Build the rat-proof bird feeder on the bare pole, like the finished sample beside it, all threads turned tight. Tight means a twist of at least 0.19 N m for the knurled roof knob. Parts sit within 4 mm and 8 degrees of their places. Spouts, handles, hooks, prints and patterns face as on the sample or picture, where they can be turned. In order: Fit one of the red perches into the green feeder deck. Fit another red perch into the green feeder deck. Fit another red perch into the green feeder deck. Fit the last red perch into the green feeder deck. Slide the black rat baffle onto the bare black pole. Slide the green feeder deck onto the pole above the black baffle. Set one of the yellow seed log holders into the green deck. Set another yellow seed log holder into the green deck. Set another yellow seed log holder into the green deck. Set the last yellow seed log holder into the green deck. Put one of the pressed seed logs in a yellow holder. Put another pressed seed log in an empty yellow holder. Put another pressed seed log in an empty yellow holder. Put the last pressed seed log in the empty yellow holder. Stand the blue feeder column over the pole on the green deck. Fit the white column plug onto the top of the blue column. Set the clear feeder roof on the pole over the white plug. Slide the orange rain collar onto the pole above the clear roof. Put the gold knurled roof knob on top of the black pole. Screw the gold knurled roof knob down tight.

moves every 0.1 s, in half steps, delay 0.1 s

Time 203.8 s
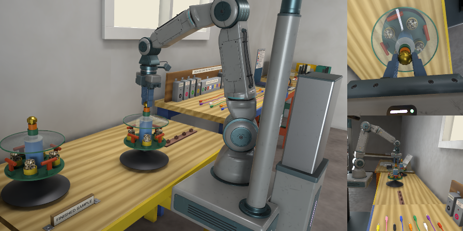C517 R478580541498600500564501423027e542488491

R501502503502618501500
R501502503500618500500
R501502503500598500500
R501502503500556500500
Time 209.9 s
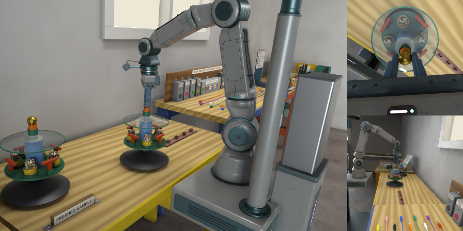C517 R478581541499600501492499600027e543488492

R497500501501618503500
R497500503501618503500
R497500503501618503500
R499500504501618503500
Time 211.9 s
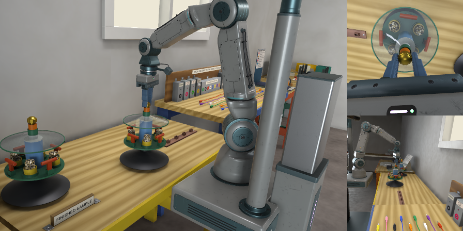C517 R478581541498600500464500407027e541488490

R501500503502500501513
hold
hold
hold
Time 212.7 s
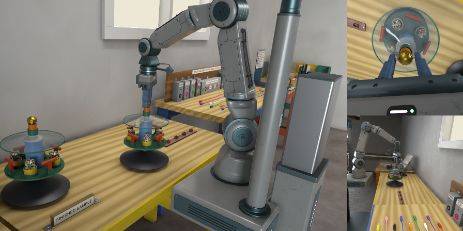C517 R478581541499600501490501401040e541488490

R500500500500384500500
R500500500500382500500
R500500500500382500500
R500500500502382501500
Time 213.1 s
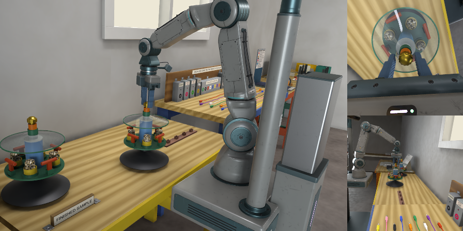C517 R478581541498600501565502424040e542488491

R500500500503382499500
R500500500501382498500
R500500500501382498500
R500500500500382500500e497500497
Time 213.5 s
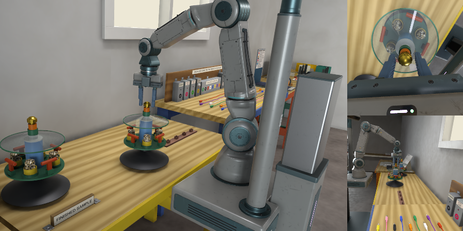C517 R478581541499600501600501494040e542488491

R500500500500382500500
R500500500500382500500
R500500500501382498500
R502500501501382498500
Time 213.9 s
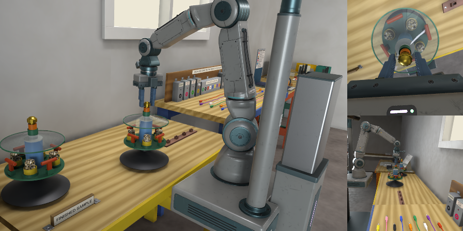C517 R478581541498600501573501568040e542488491

R500500500500382500500
R499500502500382500500
R500498500502382501500
R500498500502382501500
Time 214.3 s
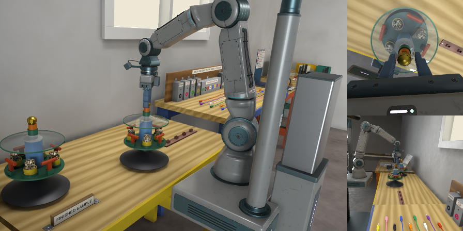C517 R478581542498600501501499600040e542488492

R500500500501382498500
R500502500501382498500
R500502500501382498500
R500498500500382500500
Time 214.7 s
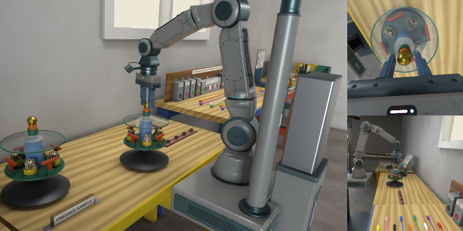C517 R478581541499600501428498569040e543488492

R500498500500382500500
R500500500500382500500
R500500500500382500500
R500500500500382500500
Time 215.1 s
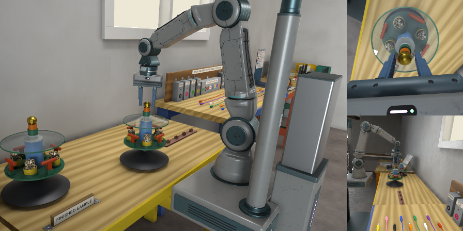C517 R478581541499600501400499495040e543488493

R500500500502402501500
R502500501502444501500
hold
hold
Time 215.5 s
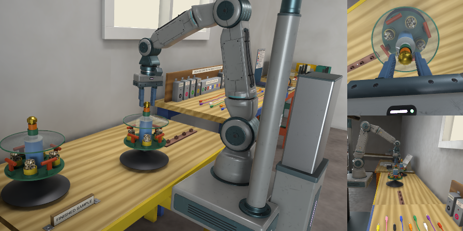C517 R478581541498600501417499444040e544488493

hold
R500500500500500500477
hold
hold
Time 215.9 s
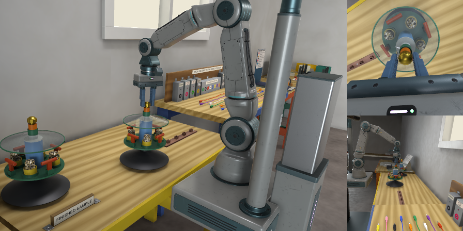C517 R478581541498600501418499443027e544488493

hold
R500500500500506500500
R500500500500542500500
R500500500498584499500
R500500500498610499500
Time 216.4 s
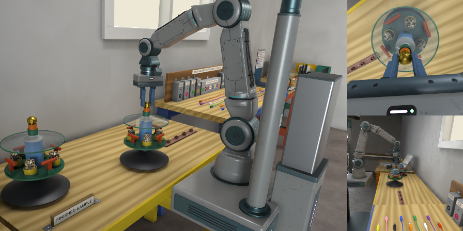C517 R478581541498600501412499452027e544488493

R500500500497616501500
R500500500497618501500
R500500500497616501500
R498500499499592502500
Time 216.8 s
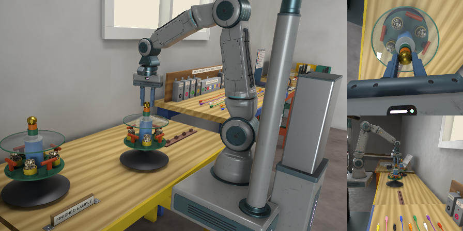C517 R478581541499600502404499527027e543488493

R498500499499562502500
R497500501499544502500
R497500501499540502500
R497500501499538502500
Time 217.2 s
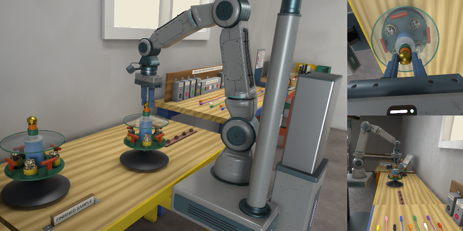C517 R478581541500600501429499570027e543488493

R497500501499542502500
R497500501499566504500
R497500501499594504500
R497500501499612504500
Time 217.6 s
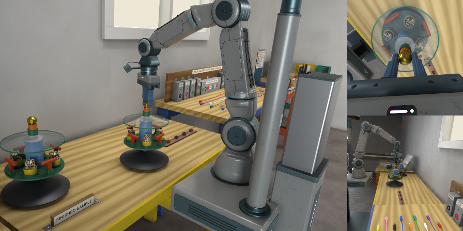C517 R478581541500600501456499590027e543488493

R497500501501618503500
R497500503501620503500
R497500503501616503500e497500491
R497500503501590503500
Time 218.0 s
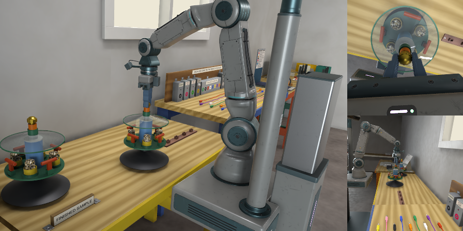C517 R478581541500600500532500595027e543488492

R497500503501562503500
R497500503501544503500
R497500503501540503500
R497500503501540503500
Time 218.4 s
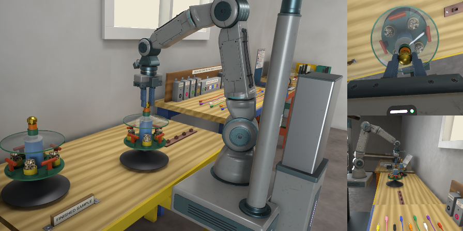C517 R478581541499600500574500568027e542488491

R499500504501542503500
R499500504501566503500
R499500504501592503500
R499500504501586503500
